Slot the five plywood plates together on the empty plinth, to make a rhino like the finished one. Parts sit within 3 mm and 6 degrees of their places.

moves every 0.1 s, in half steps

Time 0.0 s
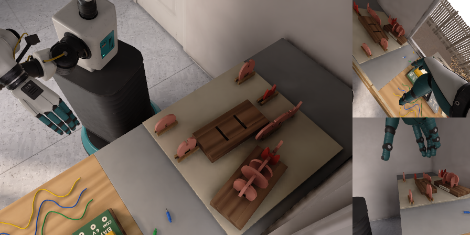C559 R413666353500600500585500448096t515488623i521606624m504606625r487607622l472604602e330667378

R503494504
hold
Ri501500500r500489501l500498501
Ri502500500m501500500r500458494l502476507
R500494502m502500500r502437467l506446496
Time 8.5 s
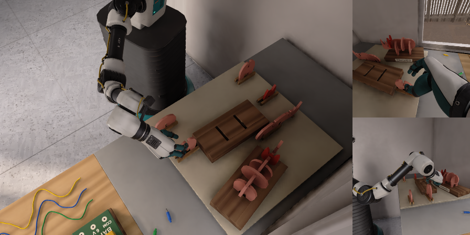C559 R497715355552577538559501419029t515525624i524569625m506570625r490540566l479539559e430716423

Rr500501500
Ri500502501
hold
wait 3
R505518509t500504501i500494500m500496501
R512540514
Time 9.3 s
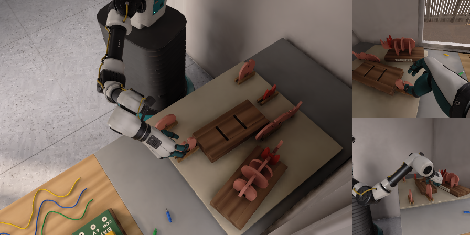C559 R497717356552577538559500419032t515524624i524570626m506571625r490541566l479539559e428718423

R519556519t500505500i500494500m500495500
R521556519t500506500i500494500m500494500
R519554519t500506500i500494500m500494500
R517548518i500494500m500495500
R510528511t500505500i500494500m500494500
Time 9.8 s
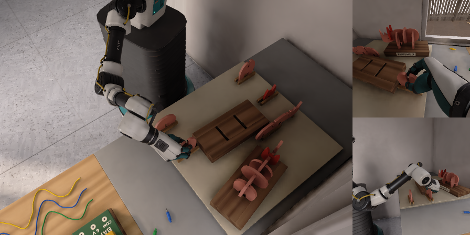C559 R502731360552577538559500419014t515532625i524560626m506562626r490541566l479539559e425725426

Ri500498500m500497500
Rt501510497i499495498m500495498r500500499
R499496504t500503500i500499500m500498500r500499500
Rt500505499i500496499m500497499
Rt500509497i499493498m500495498r500500497l500501498
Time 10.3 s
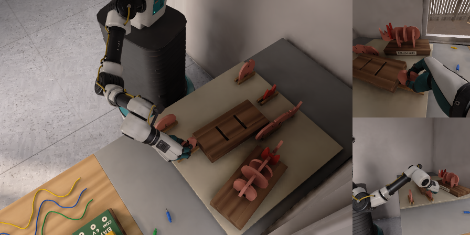C559 R502732360552577538559500419007t515536625i524557626m506558625r490540566l479539559e424726427

Rt501513495i498492497m500494497r500500497l501500497
Rt501509497i499494498m500496498r500500497l501500497
Rt501507498i499496499m500497499r500500497l501500497
hold
Rm500498499r500500497l500500498
Rt500506498r500500497l500501498
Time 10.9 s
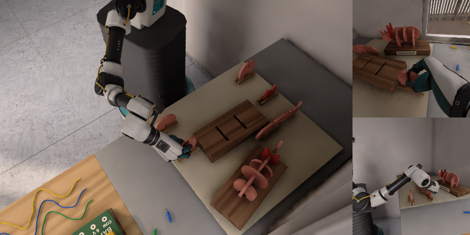C559 R502732360552577538559500419005t515536624i524556626m506557625r490540561l479539555e424726427

Rt500505499i500496499r500501498
Rl502498503
Rt501505498l502498503
Rt501506498
Rl501498503
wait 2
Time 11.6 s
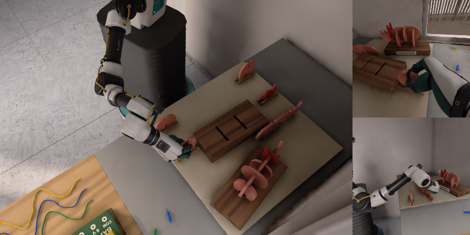C559 R502732360552577538559500419006t515536624i524556626m507557625r491541559l480536558e424726427

hold
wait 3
R500480502
R500462502
R501450504
R499454504
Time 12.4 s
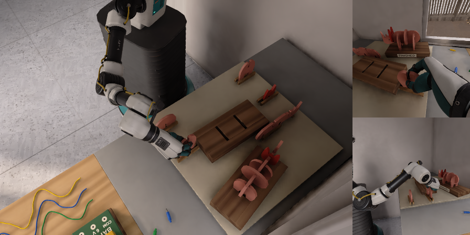C559 R502726360552576538559500419006t515536624i524556626m507557625r491541559l480536558e426724426

R499470504
R498486502
hold
hold
hold
R501478506498508500500
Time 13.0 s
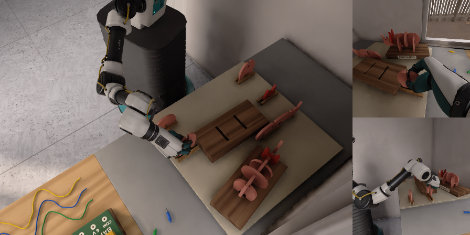C559 R502724360552577538559500419006t515536624i524556626m507557625r491541559l480536558e427723425

R503460508498518500500
R505450509500528500500
R508450513500536498500
R512452514500540498500
R517454518500542498500
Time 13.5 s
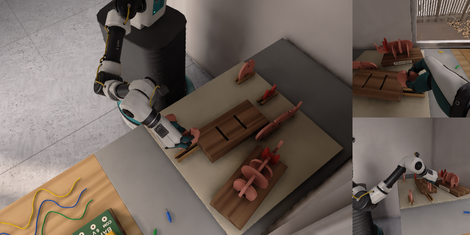C559 R504714361560577524538499407006t515536624i524556626m507557625r491541559l480536558e424724426

R523458519500542500500
R527460520500542500500
R531462522500542500500
R534464523500542500500
R538468525500542500500
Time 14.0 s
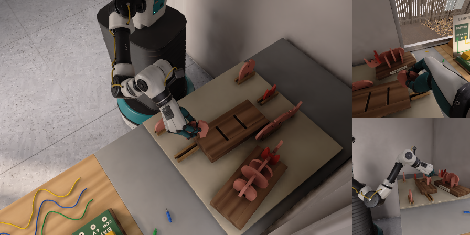C559 R511705364565576501503499400006t515536624i524556626m507557625r491541559l480536558e443730428

R540472526498542500500
R543478528500542500500
R543482530500542500500
R545488530500542500500
R547494528500542500500
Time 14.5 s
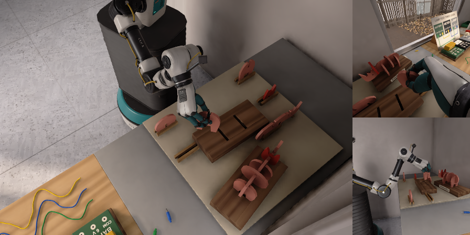C559 R521701369562575478467500405006t515536624i524556626m507557625r491541559l480536558e474732439

R548500527500542500500
R547506528498542500500
R543514528498544500500
R540520524498542500500
R535526521500542500500
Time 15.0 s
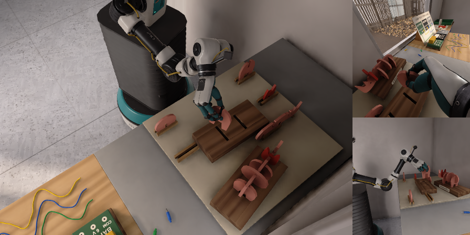C559 R531703375551575457436499423006t515536624i524556626m507557625r491541559l480536558e493731454

R529532520500542500500
R523536517500540500500
R516540512498536500500
R509542507500526500500
R503544504500516500500
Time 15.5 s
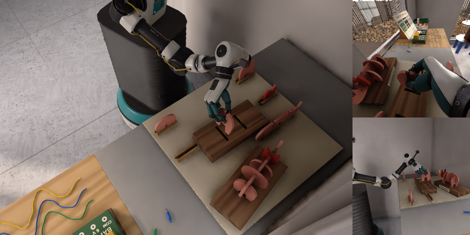C559 R536713377535575443415499447006t515536624i524556626m507557625r491541559l480536558e499730462

R501540504500508500500
R501534504
R501518504
hold
R498498502
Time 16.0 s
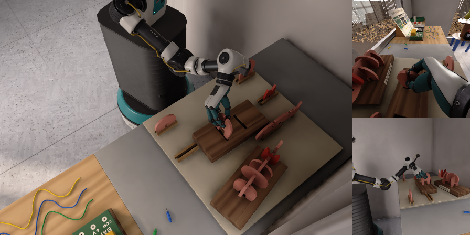C559 R536721377533575442414499450006t515536624i524556626m507557625r491541559l480536558e498733463

hold
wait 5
R500500502500500498500
R500504502
R500510502
R498514502
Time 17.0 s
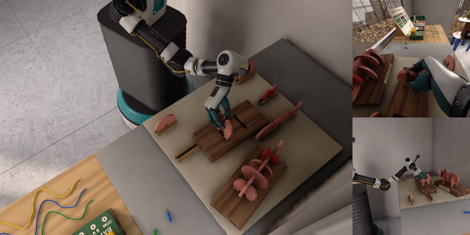C559 R536723377534575442414500450006t515536624i524556626m507557625r491541559l480536558e497734463

R499516504
R499516504
R501510504
hold
hold
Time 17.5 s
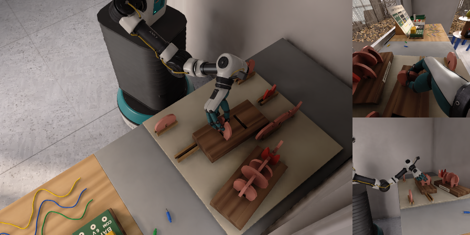C559 R536726377534574442414500450006t515536624i524556626m507557625r491541559l480536558e496736464

R498498502t501505499i499497499m500498499l500499501
Rt500502500i500499500m500499500l500500501
Rt500499500i500501500m500501500l500501500
R499494504t500497500i500503500m500503500l500501499
R496478511t500495500i500505500m500505500
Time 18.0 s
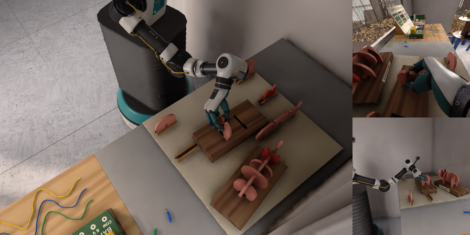C559 R536726377533575442414500450010t515534625i524558626m507559625r490541559l480536558e496737464

R490456518t500487499i500515499m500512500r500500502l500501501
R487438522t500490499i500513499r500498503l500501500
R487434522t500494500i499509500r500498503
R490436516i499502500r500499503l500501500
R495442509
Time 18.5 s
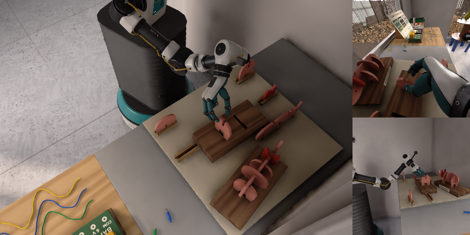C559 R534712381534574442414500450032t515523624i523571625m507570625r491539563l479537558e499732464

R497462505r500500502l500501501
Rr500500502
Rl500501501
R500496502
Rr499501501
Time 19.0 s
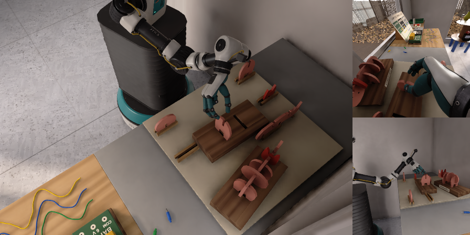C559 R533709381533575442414500450032t515523625i523570625m507570625r491539565l479539560e500730463

hold
hold
B500504505
B498514519
B495528537
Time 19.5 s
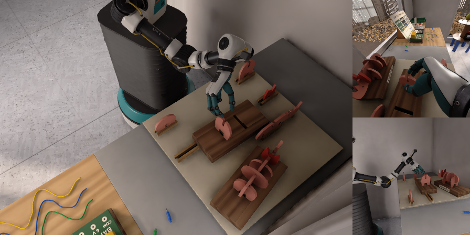C559 R540710386536575444415500447032t515524625i523570625m507570625r490540566l479539560e503730466

B493540551
B493544557
B493542555
B495533543
B497520526
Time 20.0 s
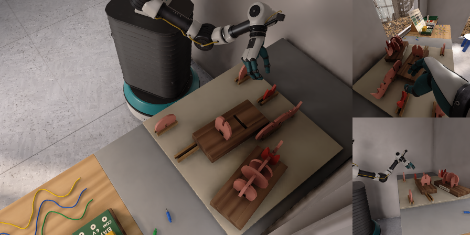C559 R578709426545574450426499432032t515523625i523570625m507570625r490540566l479539560e526730496

hold
hold
hold
hold
hold
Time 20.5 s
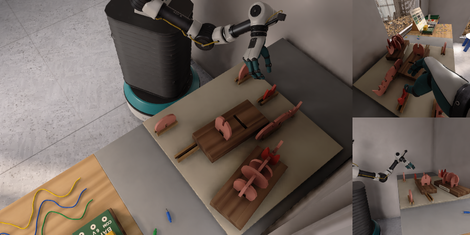C559 R578710425545575451427500432032t515523625i523570625m507570625r490540566l479539560e527730498

hold
hold
hold
R495488505500492500500
R491482509500484498500
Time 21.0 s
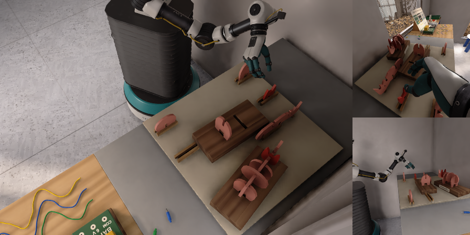C559 R578708426547575453429500430032t515523625i523570625m507570625r490540566l479539560e527730499

R484480514500474498500
R480488517500466498500
R478494517499462496500
R478498517499460496500
R479500519499460496500
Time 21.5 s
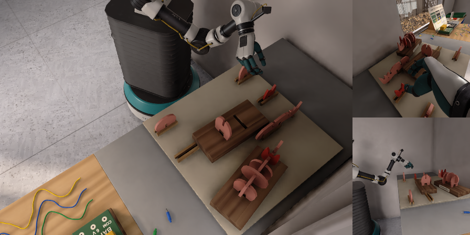C559 R574707430561573469453502412032t515523625i523570625m507570625r490540566l479539560e523737498

R479500519500460498500
R481502519500460498500
R480504517499462496500
R480506517499462496500
R480506517499462496500
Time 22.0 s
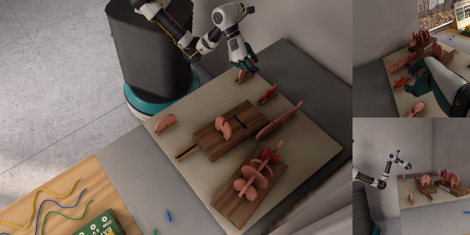C559 R569709435570571490484502401032t515523625i523570625m507570625r490540566l479539560e514744492

R482504517499460496500
R482506517500460498500
R482506517500460498500
R483506519499460496500
R485508518499460496500
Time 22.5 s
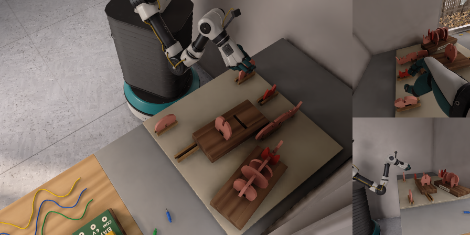C559 R566711439571569511514501401032t515523625i523570625m507570625r490540566l479539560e497749478

R486508518501460496500
R486510516501460496500
R486510518501460496500
R488512518500462498500
R492510517502464498500
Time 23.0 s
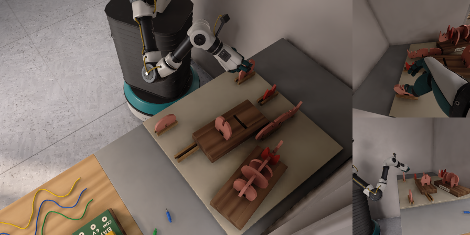C559 R562715444564568536549500413032t515523625i523570625m507570625r490540566l479539560e468745459

R496514515501472496500
R500516512501482496500
R501512510500490498500
R503504506
hold
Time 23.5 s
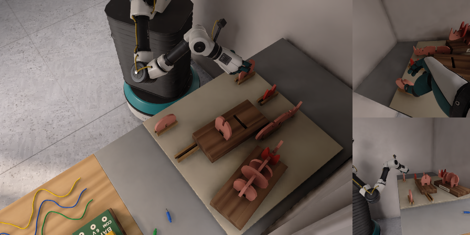C559 R562718447560567544559500419032t515523625i523570625m507570625r490540566l479539560e457740455

hold
hold
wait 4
R502496502
hold
hold
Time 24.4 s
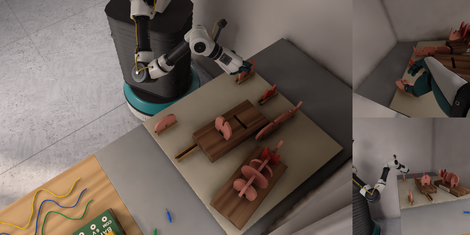C559 R562718446560567544559500419032t515523625i523570625m507570625r490540566l479539560e458740455

hold
R507514509t500505500i500495500m500495500
R516534516
R523548521t500505500m500495500
R523550521t500505500i500495500m500495500
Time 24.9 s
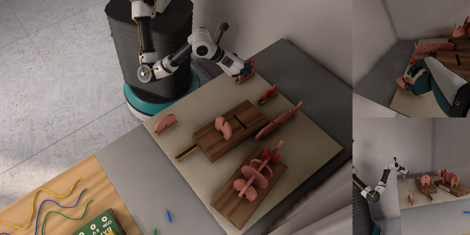C559 R566725449560567544559500419022t515529625i523565625m507565625r490540566l479539560e462747461

R523548519t500504500i500495500m500495500
R519542517t500504500i500495500m500495500
R512524512t500505500i500495500m500495500
Rt500505500i500495500m500496500
Rt500503499i500498499m500499499
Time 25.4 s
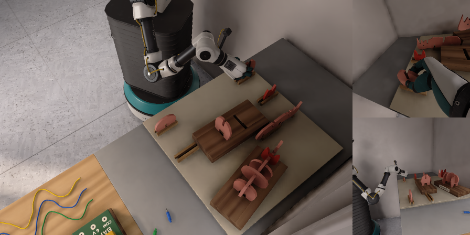C559 R569733451560567544559500419008t516535625i523558626m507558625r490540566l479539560e468755470

Rt501512496i499494498m499494498r500500498l500501498
Rt501515495i499493498m499492497r500500497l501500497
Rt501518493i499491497m499491496l501500497
Rt502519492i498490496m499491495r500500497l501501497
Rt502518493m500491496r500500497l501500497
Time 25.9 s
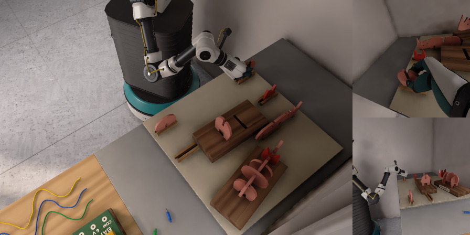C559 R569733451560567544559500419004t515537624i523556625m506556624r490540562l479540556e468755470

Rt501516494i498492497m500492497l500500498
Rt501515495m500493497r500501497l500500498
Ri499493498r500501497l500500498
Rl502498502
Rr500500499
hold
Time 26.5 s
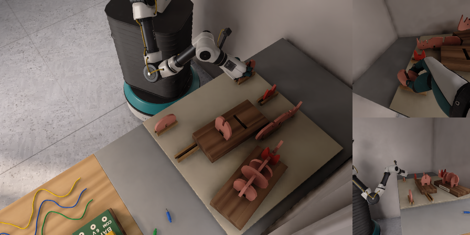C559 R569733451560567544559500419004t515537624i523556625m506556625r490541558l480537556e468755470

Rl502498503
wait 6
R500480502
R500462502
R501452504
R499456504
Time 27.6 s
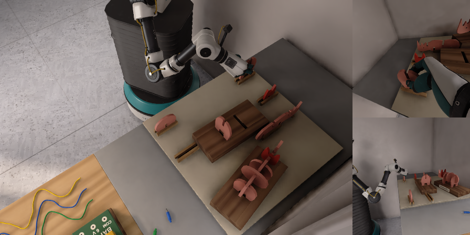C559 R569727451560567544559500419004t515537624i523556625m506556625r490541558l481536558e470753468

R499470504
R498484502
hold
hold
R498474500500508500500
R497452496500516500500
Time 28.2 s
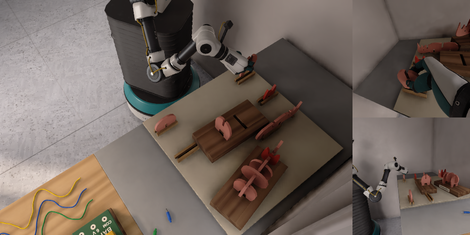C559 R569723451561567543558500418004t515537624i523556625m506556625r490541558l481536558e473752467

R494436489498526498500
R491438481498534500500
R488442471498540500500
R489446463498542500500
R487454455498542500500
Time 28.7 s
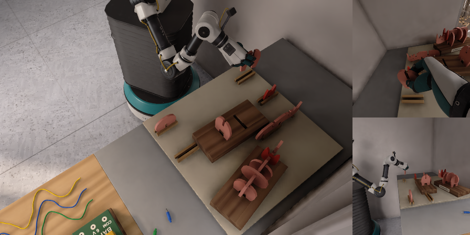C559 R567709444570567524533499406004t515537624i523556625m506556625r490541558l481536558e490749472

R485460450498542500500
R484466446498542500500
R484472446498542500500
R486476445498542500500
R486480443496542501500
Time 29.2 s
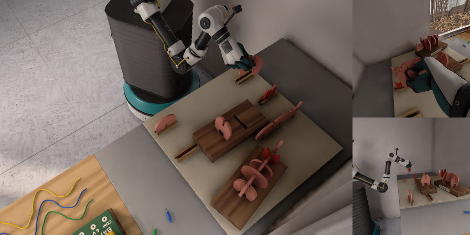C559 R564702430574567497498498400004t515537624i523556625m506556625r490541558l481536558e502744475

R485484442496542501500
R483488440498542500500
R485492442498542500500
R485496442498542500500
R487500441498542500500
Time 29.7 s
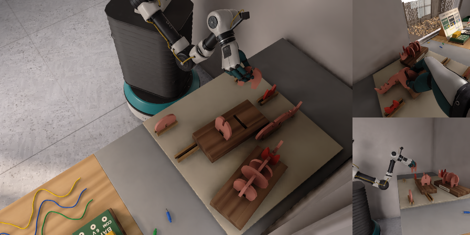C559 R560700414568567471464497407004t515537624i523556625m506556625r490541558l481536558e507739476

R485504442498542500500
R485510442498542500500
R488514443496542501500
R488522445496542501500
R491530451498542498500
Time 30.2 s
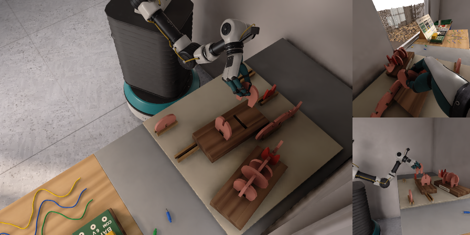C559 R557704398553567448434495425004t515537624i523556625m506556625r490541558l481536558e509735475

R492540459498540498500
R494546471498534500500
R495548482498524500500
R497546492498514500500
R498542498
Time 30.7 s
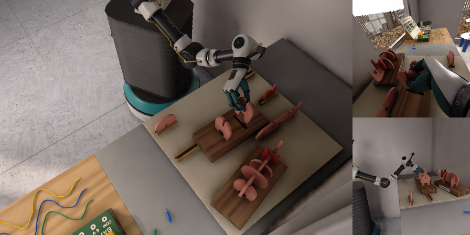C559 R555714390540566436418495444004t515537624i523556625m506556625r490541558l481536558e510736476

R498534502
R499518504
hold
hold
hold
R498496502
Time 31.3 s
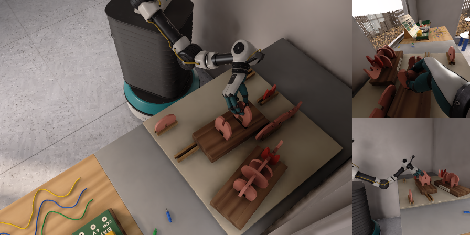C559 R555721390538566435417494445004t515537624i523556625m506556625r490541558l481536558e508739476

hold
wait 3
R499498504502500500500
R499502504502502500500
R499508504
R498514502
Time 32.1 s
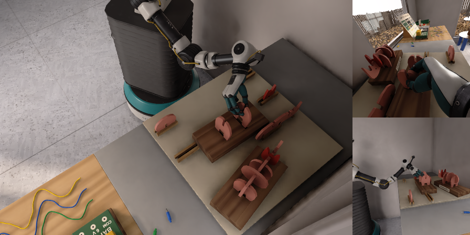C559 R555723390538566436416495445004t515537624i523556625m506556625r490541558l481536558e508739477

R498518502
R498516502
R499510504
R501504504
hold
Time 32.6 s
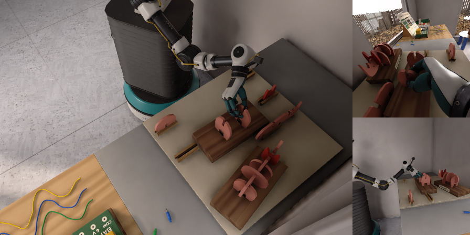C559 R555726390538566436416495445004t515537624i523556625m506556625r490541558l481536558e507741477

hold
R498496502
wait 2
R498498502t500508498i499496499m500496499l500500501
Rt500501500i500499500m500499500l500500501
Rt500498500i500502500m500502500l501500500
R499494504t500496500i500504500m500504500l501500500
R494476511t500490500i500512500m500511500r500500502l500501500
R487454520t500487500i500513500m500513500r500498503l499502501
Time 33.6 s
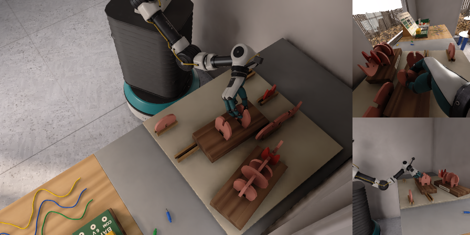C559 R555726390538567436416495445011t515534624i523560626m507559625r490541558l480535558e507741477

R484434527t500491500i500509500m500509500r500500505
R483426525r500500504l500502501
R490412518r500501503
R495400509r500500502l500501500
R499406504r500500502l500501500
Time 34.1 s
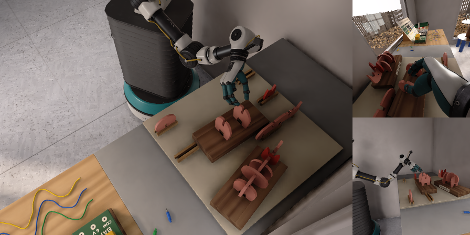C559 R552707395538566436416495445032t515523624i523570626m507570625r490540564l479538559e512734476

R498426502r500500502
R498456502
hold
hold
hold
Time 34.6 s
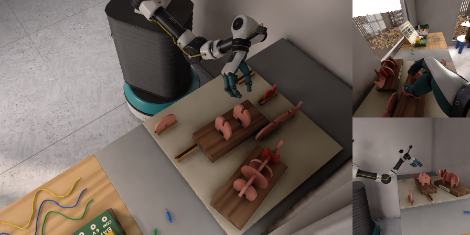C559 R552697395538567436416495445032t515523624i523570626m507570625r490540566l479539559e515727475

hold
hold
B502499500
B509495500
B520489500
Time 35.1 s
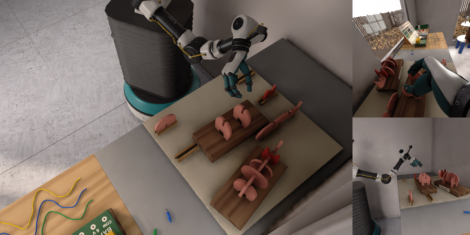C559 R552697394538566435416495445032t515523624i523570626m507570625r490540566l479539559e516727473

B528484501
B530483501
B525486500
B514492500
hold
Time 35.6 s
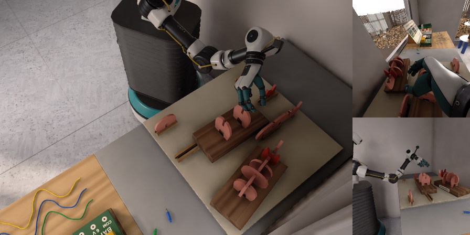C559 R562698381538567436416495445032t515523624i523570626m507570625r490540566l479539559e525727462

hold
hold
hold
hold
hold
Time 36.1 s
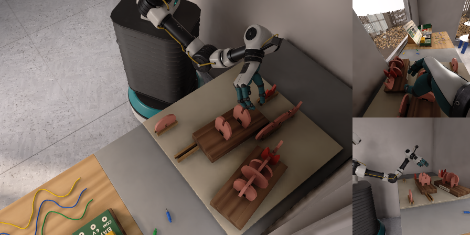C559 R561698382538567436416495445032t515523624i523570626m507570625r490540566l479539559e525727462

hold
hold
hold
hold
R500494502
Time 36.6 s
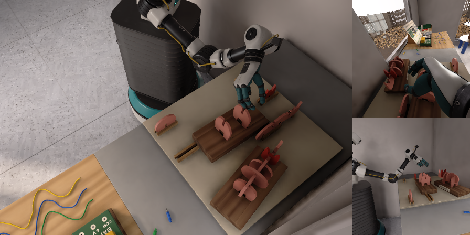C559 R561697382538566436416495445032t515523624i523570626m507570625r490540566l479539559e525727462

R500482502500492502500
R502470502501484504500
R510468501501472506500
R520476499503466508500
R526490498503462510500
